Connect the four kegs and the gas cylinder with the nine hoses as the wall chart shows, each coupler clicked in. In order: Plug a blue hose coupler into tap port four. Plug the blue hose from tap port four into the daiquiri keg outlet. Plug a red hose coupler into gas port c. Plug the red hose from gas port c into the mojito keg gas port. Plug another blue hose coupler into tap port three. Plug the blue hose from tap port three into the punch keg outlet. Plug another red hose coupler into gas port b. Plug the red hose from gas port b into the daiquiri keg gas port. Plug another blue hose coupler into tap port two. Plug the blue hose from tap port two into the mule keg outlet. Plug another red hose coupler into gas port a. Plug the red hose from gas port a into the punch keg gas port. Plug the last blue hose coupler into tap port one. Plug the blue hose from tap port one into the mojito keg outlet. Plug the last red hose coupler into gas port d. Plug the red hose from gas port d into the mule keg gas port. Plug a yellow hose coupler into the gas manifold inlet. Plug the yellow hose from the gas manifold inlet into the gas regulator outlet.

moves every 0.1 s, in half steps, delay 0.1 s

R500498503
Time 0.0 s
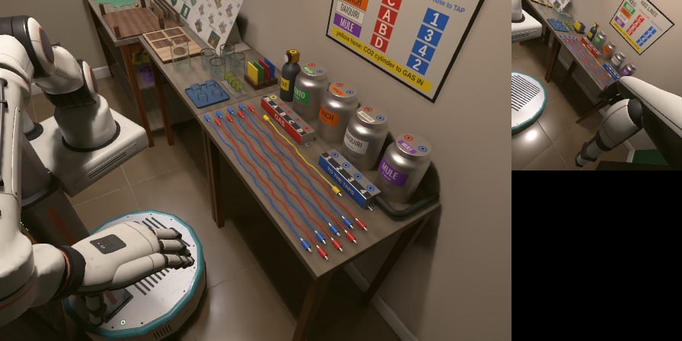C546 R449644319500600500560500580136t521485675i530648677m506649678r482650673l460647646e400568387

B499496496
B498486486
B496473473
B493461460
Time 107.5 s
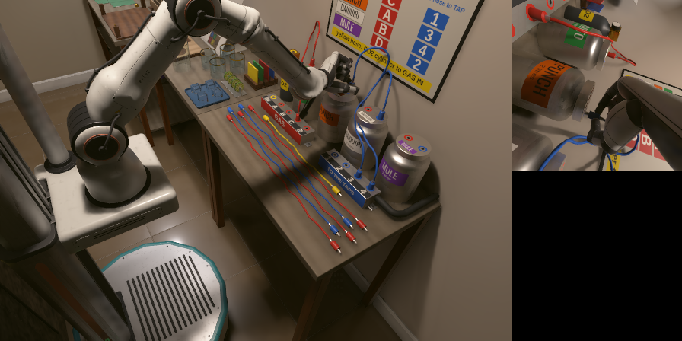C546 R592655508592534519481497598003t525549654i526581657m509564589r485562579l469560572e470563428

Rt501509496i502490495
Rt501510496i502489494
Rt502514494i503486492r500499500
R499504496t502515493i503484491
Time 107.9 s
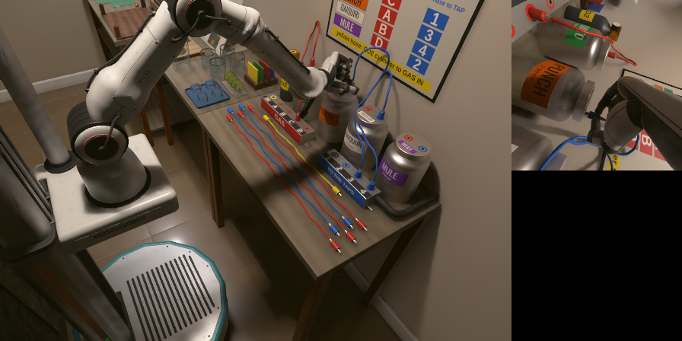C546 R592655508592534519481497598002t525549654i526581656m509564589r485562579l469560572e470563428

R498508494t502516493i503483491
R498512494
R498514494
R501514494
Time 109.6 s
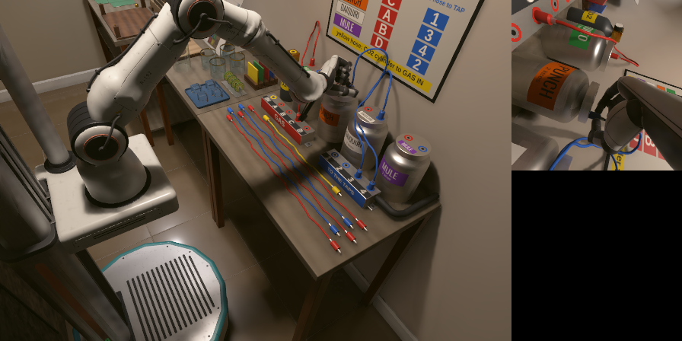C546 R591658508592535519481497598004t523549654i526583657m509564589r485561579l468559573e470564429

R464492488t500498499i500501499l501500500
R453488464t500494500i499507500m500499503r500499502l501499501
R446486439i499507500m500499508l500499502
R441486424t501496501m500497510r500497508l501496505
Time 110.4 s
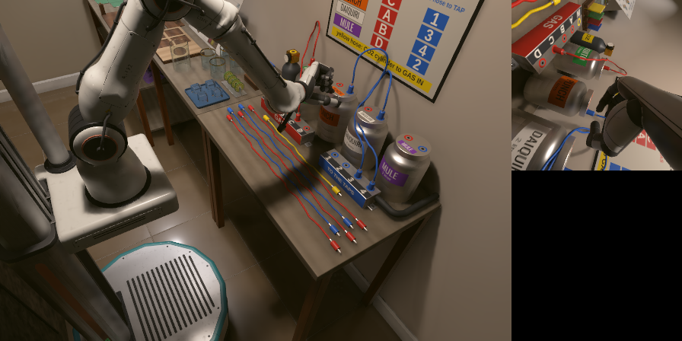C546 R569654487592534520480497598013t524542654i525591657m509561603r486558587l469557579e456549416

R440490425l501500502
R441490424m500500501r500500503l500500502
R441488424r500500503l500500502
R441488424r500500503l500500502
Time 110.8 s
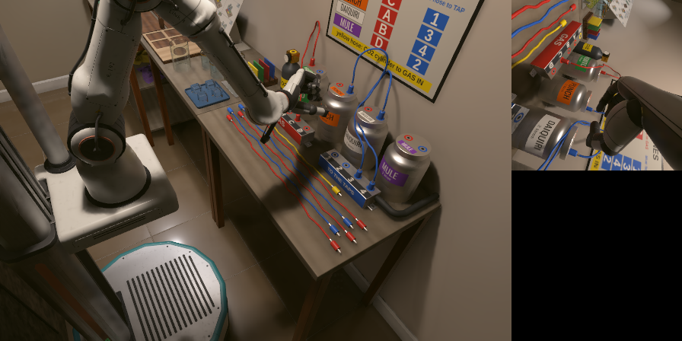C546 R556652471592534520480497598013t524542655i525591657m509561605r486558591l469556581e446543409

R440488425l501500502
R441490427r500499502
R446490430l501499501
R466494455
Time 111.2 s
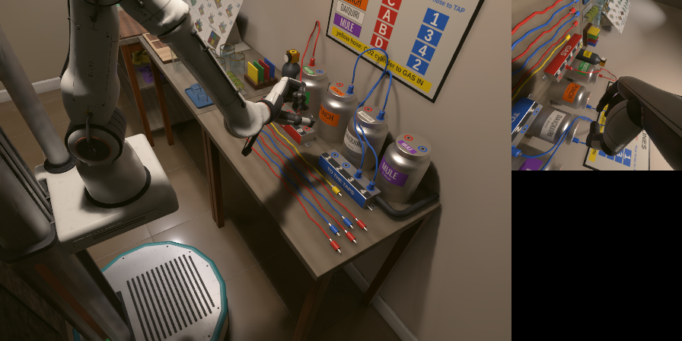C546 R543650455592534520480497598013t524542655i525591657m509561605r486557594l470556584e434539402

hold
hold
hold
hold
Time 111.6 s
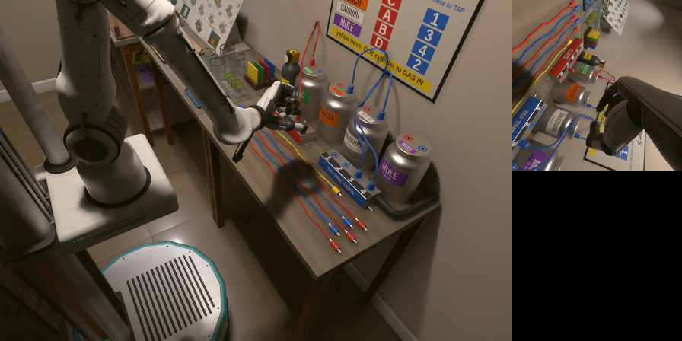C546 R541650452592534519480497598013t524542655i525591657m509561605r486557594l470555584e433538402

hold
R499468506499498493500
R497440518503498487500
R486430547510498497500
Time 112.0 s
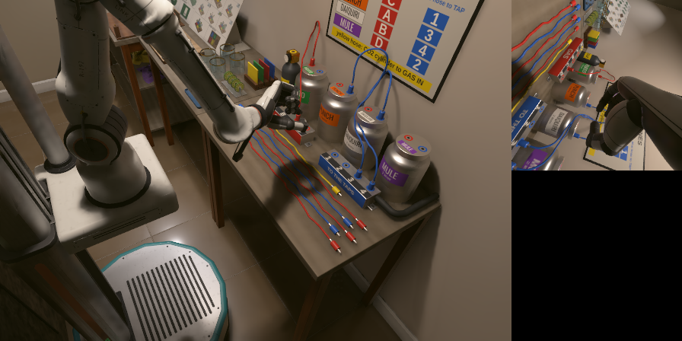C546 R541645453593531520480498598013t524542655i525591657m509561605r486557594l470555584e428537401

R475438577519500508500
R462466597526502523500
R451502601529502539500
R443530595529504549500
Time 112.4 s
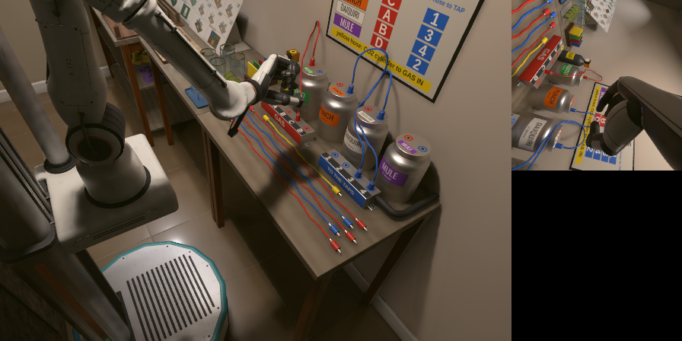C546 R534636470589538524483481597013t524542655i525591657m509561605r486557594l470555584e420536402

R438546586527508553500
R433560577524510555500
R431568568521510555500
R430572556518512555500
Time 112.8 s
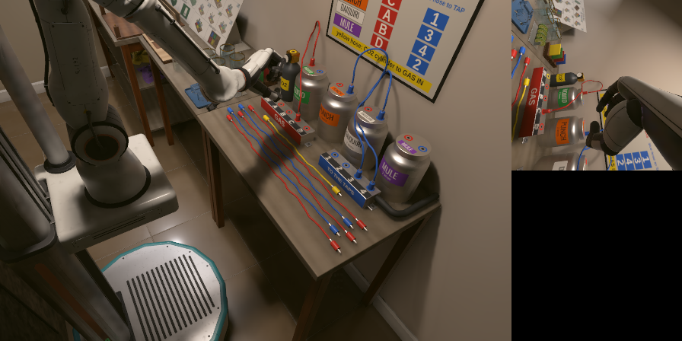C546 R520648489570566527502460592013t524542655i525591657m509561605r486557594l470555584e423537406

R429576549515514554500
R424580543511516555500
R426578542510518554500
R432574552509522557500
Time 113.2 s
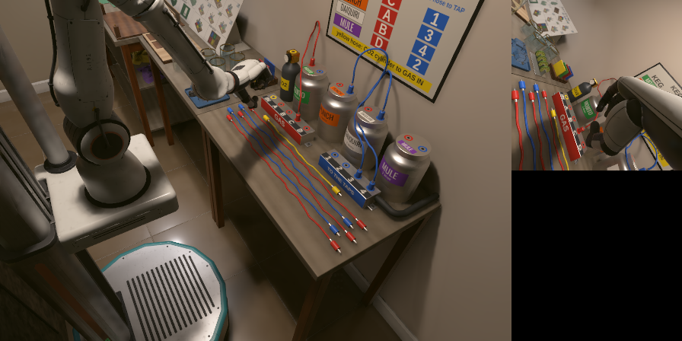C546 R503666500542586528530458585013t524542655i525591657m509561605r486557594l470555584e428538414

R439570564511528558500
R444576571509532559500
R452584564507532556500
R461596554504534550500
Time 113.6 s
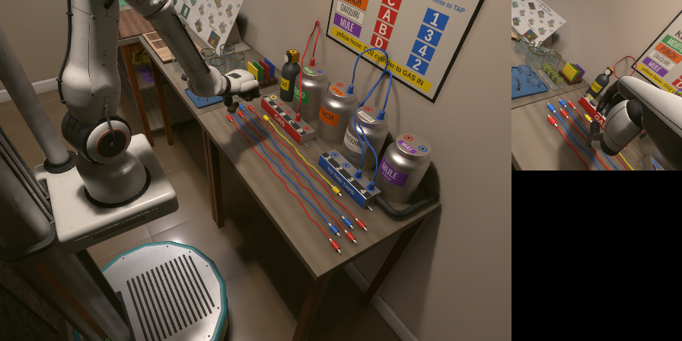C546 R489683514508595529564473572013t524542655i525591657m509561605r486557594l470555584e435544430

R473602543499536544500
R487592526498530535500
R499574511499524524500
R503540500499514511500
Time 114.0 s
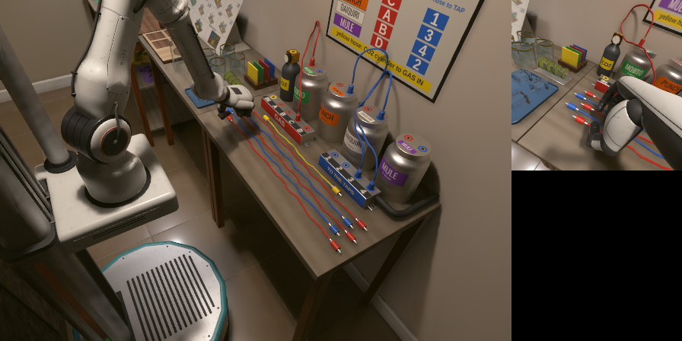C546 R483704523484594529584497554013t524542655i525591657m509561605r486557594l470555584e443555445

R503512497
hold
hold
hold
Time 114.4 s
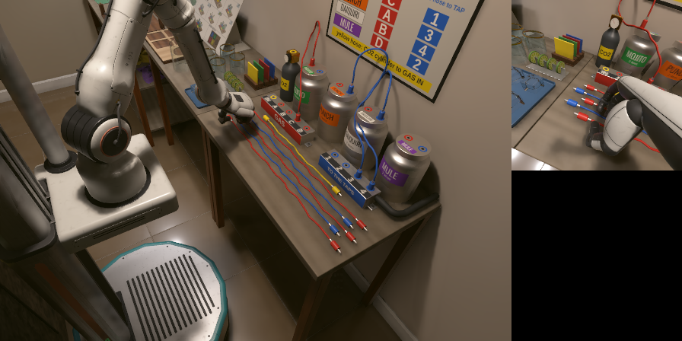C546 R483708523483594529586500551013t524542655i525591657m509561605r486557594l470555584e443556447

hold
hold
R500496497
hold
R500498497
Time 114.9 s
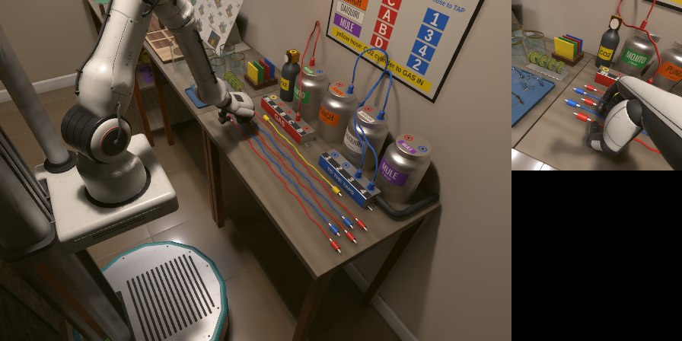C546 R483707523483594529586500551013t524542655i525591657m509561605r486557594l470555584e443556447

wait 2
R490506510501502502500
R480516523503504500500
R477520526
R479516519500500500500
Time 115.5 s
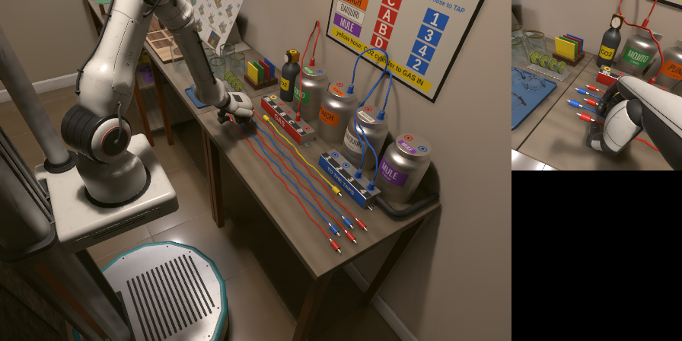C546 R481710527483594530587500549013t524542655i525591657m509561605r486557594l470555584e443558451

R480510503500492500500
R478506489500486500500
R482508484500488500500
R488510489503492500500
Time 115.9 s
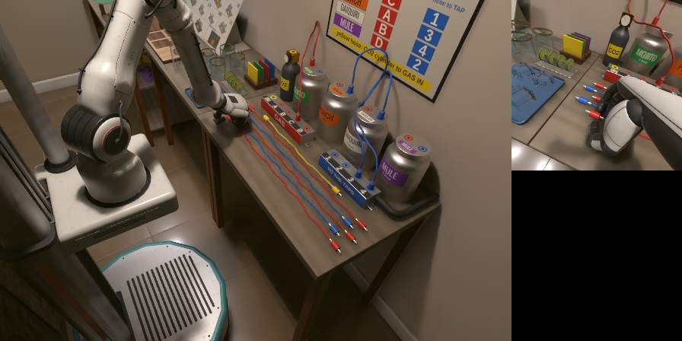C546 R476713527482594529584500555013t524542655i525591657m509561605r486557594l470555584e443559452

R494512492
R498512494500498500500
R499506498
hold
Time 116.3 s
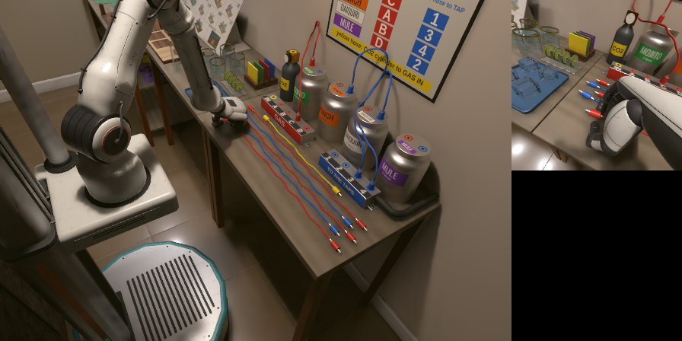C546 R475715526481594529582499557013t524542654i525591656m509561605r486557594l470555584e444561453

hold
hold
Rt500504500i500495500
R499504498
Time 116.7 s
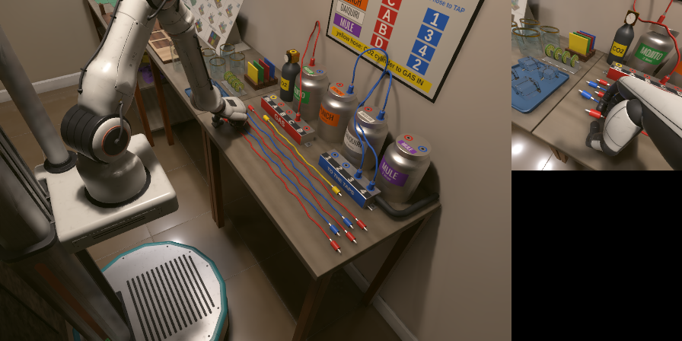C546 R475715526481594529582499557012t524543654i525590656m509561605r486557594l470555584e444561453

hold
Rt500502501i501496501
Ri501496501
Rt499502500i500495500
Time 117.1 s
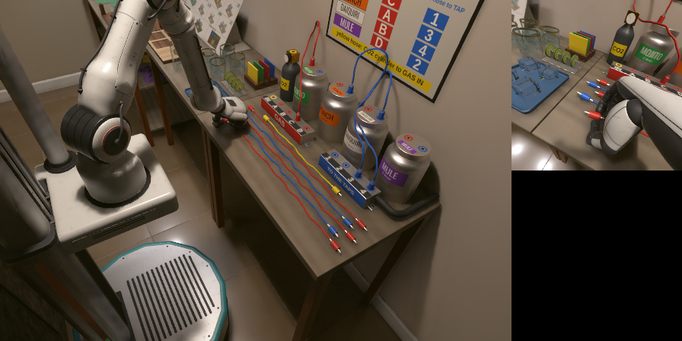C546 R475715527481594529582499557006t525546654i526585657m509561605r486557594l470555584e444561453

Rt499503500i500495500
Rt499504500i500495500
R499504496t500502499i501497498r500500499
Rt501510496i502490495m500500496r500500496l500501497
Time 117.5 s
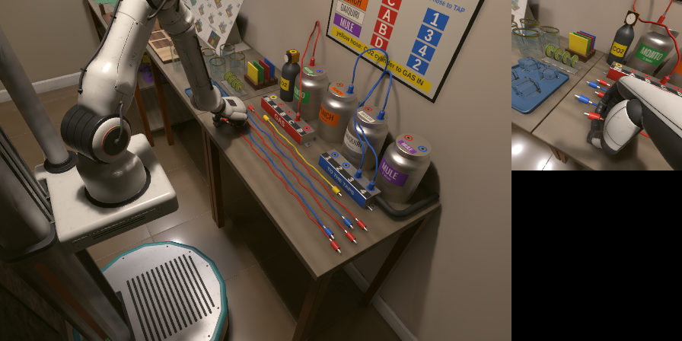C546 R475715527481594529582499557003t525548654i526582657m509561605r486557594l470555584e444561453

Rt502516493i503484491l501501496
Rt501517493i503483491m500500495r500500496
Rm500500495r500500496l501501496
Rr500500496
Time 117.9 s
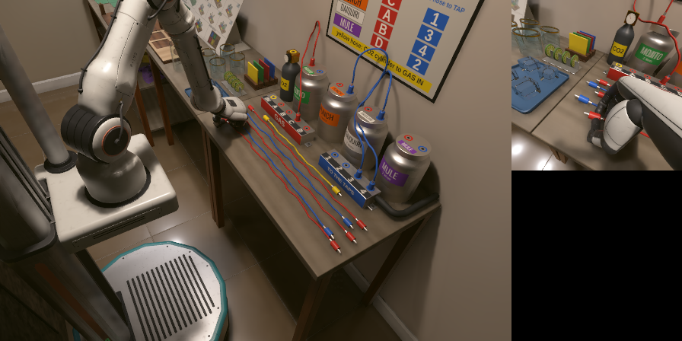C546 R475715527481594529582499557001t525549653i526581656m509562599r486557589l470557580e444561453

Rt502516493m500500496r500501496l500501497
Rm500500496r500501496l500501497
R497500497
R497496497m500500496r500501496l500501497
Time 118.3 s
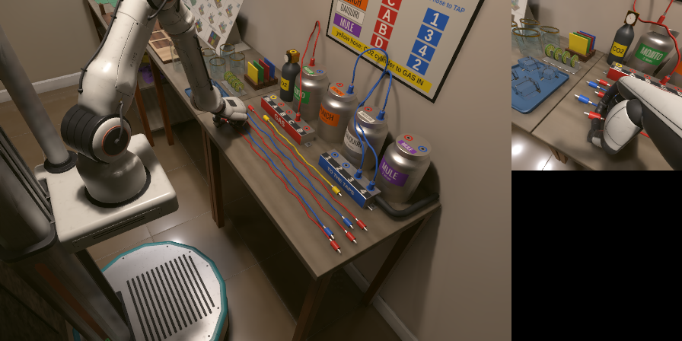C546 R475715527481594529582499557000t525549653i526581656m509562594r486558584l470558576e444561453

R499488496
R499478496t502515494i503485493m500501497r500501497l500501497
R500468497t501510496i502489495m500501497r500501497
R499462498t500507498i501492497m500501497r499502498l500501498
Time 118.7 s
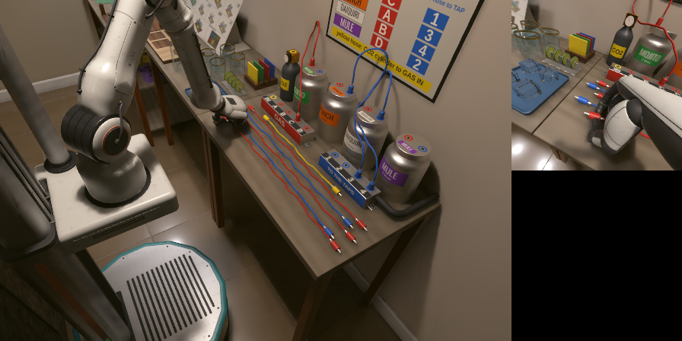C546 R475711526481594529582499557001t525549654i526581656m509563590r486558580l469559572e442558450

R499468498m500502498
R499482498r499502499
Rl501500500
hold
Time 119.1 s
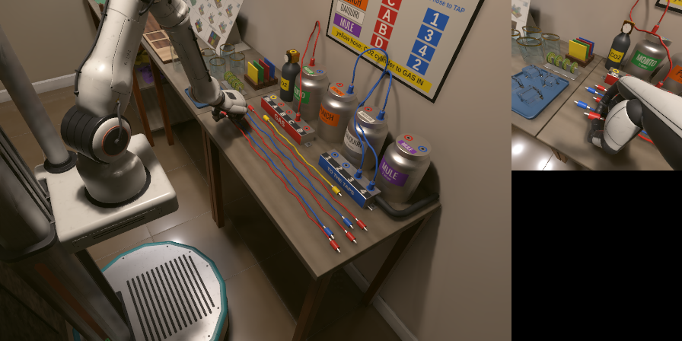C546 R475707526481594529582499557003t524549654i526581657m509564588r485561579l469560571e441556448

R500498497
R503482497501496494500
R504452499502486483500
R513428497503480472500
R528418490501476460500t501508496i502491495m500500501r500501500
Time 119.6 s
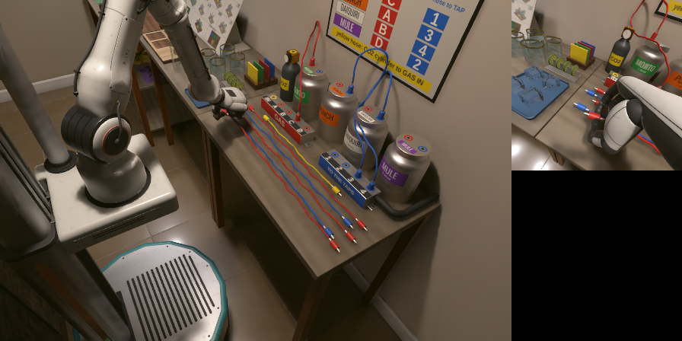C546 R476701527487595529578492562003t524549654i526581657m509564588r485561579l469560571e438551443

R542422485499474454500t501510495i502489494
R549432481495476453500t502512495i503487493
R553446480494480454500t502514494i503486492
R556452478490482452500t502515493i503485491
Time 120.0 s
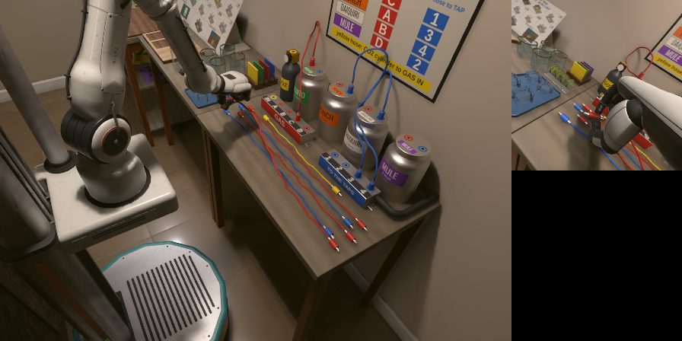C546 R487685523515595527559470575002t525549654i526581657m509564589r486561579l469560572e434545433

R558458479485484453500t502517492i503483490
R559462481485484453500i503483491
R560468482482486453500
R563472485480488452500
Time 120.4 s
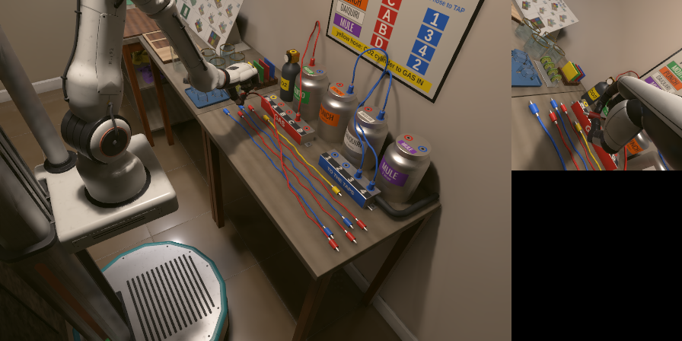C546 R501676519545587521536461585002t525549654i528581657m509564589r486561579l469560572e434544430

R563476493478488454500
R568482499475488453500
R572488506474490452500
R571496518474492454500
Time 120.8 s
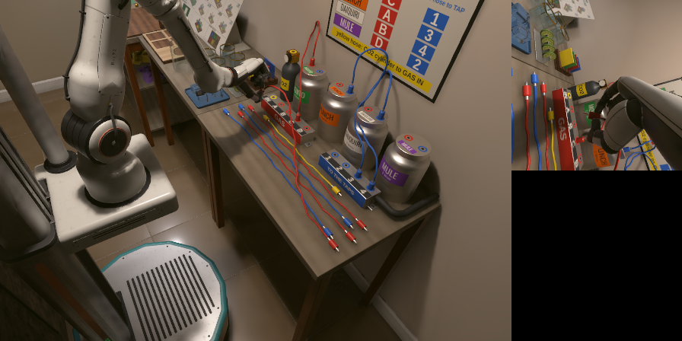C546 R517671518571569512515469594002t524549654i527581657m509564589r486561579l469560572e438547434

R572504529474492454500
R575512540471490454500
R569520542473492457500
R559524542478494464500
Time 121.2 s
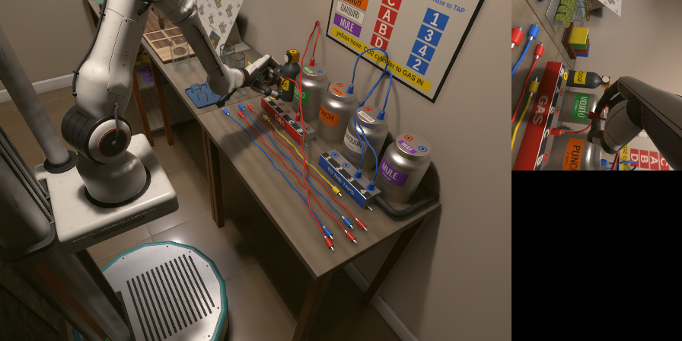C546 R535671524590544505501487599002t524549654i527581657m509564589r486561579l469560572e447557445

R539518533486496476500
R515506516
hold
Rt503515494i502485492
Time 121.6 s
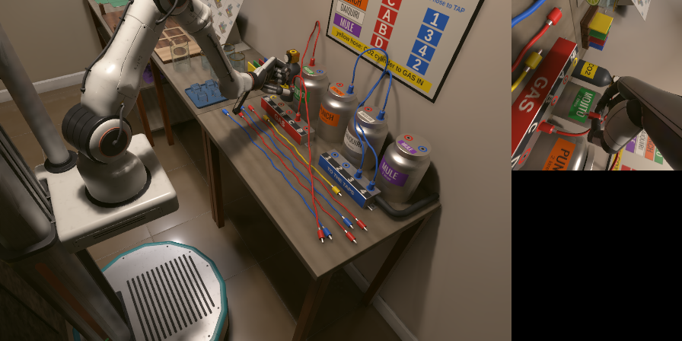C546 R542673530595531503498497600002t525549654i527581657m509564589r486561579l469560572e450563451

Rt502510496i501489494m500500499r500501499
Rt502507498i500492496
hold
hold
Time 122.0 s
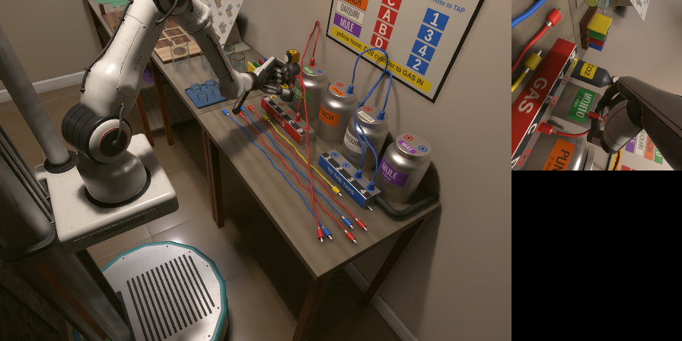C546 R542673530595531503498496600003t526549654i526581657m509564588r486562579l469560571e450563451

Rt500508497
hold
hold
hold
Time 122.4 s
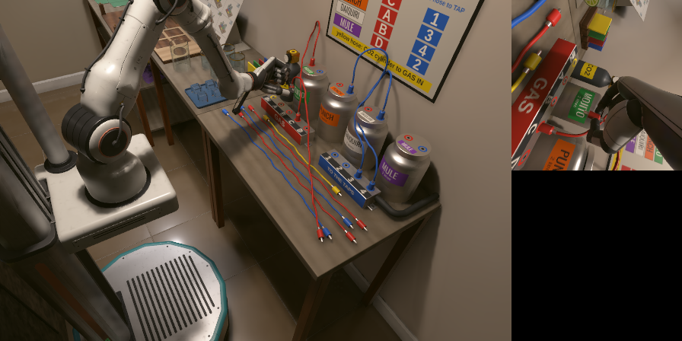C546 R542673530595531503498496600003t526549654i526581657m509564588r486562579l469560571e450563451

hold
hold
hold
R500530497499500498500
R502564496t500507497i502493497m500500501
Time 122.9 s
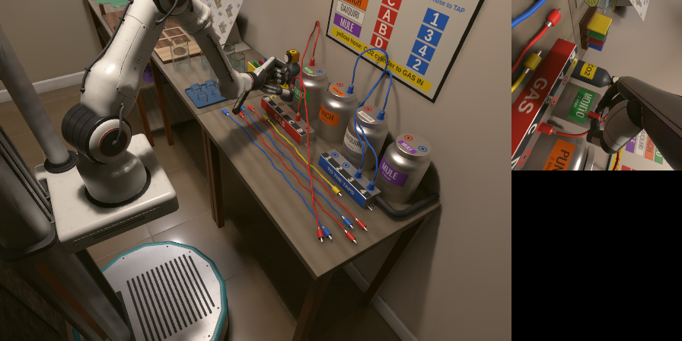C546 R542675530595531503498496600003t526549654i526581657m509564588r486562579l469560571e451564452

R501582494499498498500t500508496i502492496
R499572496499498498500t500508497
R499548496t500509496i501491495
R499526498t500510496i501490495
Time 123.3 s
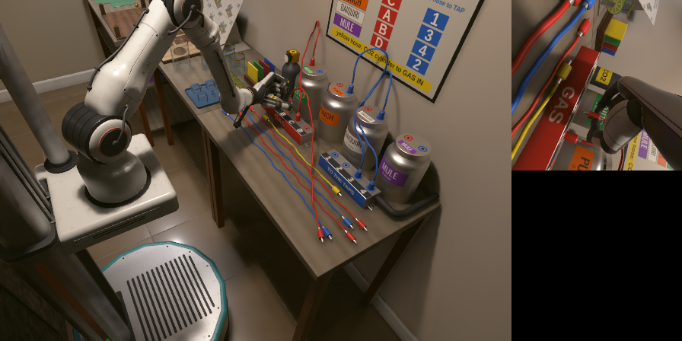C546 R543691530595530503497497600003t526549654i526581657m509564589r486562579l469560571e457575458

R499514498t501512495i502488494
R497512497t500508497i501492496m500500499
R500508497t500506498i501494497
R500506497
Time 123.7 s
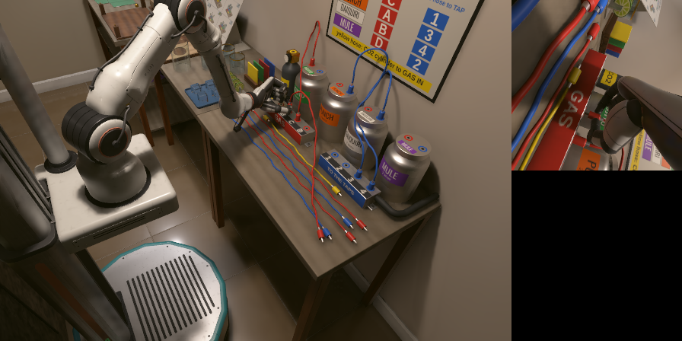C546 R543694530595530504497497600003t525549654i526581657m509564588r486562579l469560571e457577459

R499506496
Rt501508497i502492496m500500501
Rt501509496i502490495
Rt501510495i502489494
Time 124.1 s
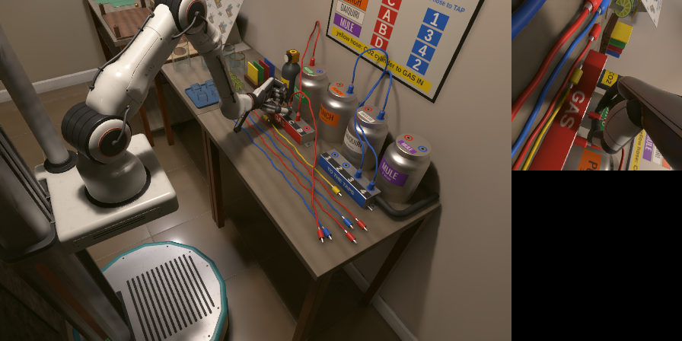C546 R542694530595530504497497600003t525549654i526581657m509564589r486562579l469560571e458577460

Rt502512495i502488493
Rt502513495i503486493
hold
Rt502514494i503485492
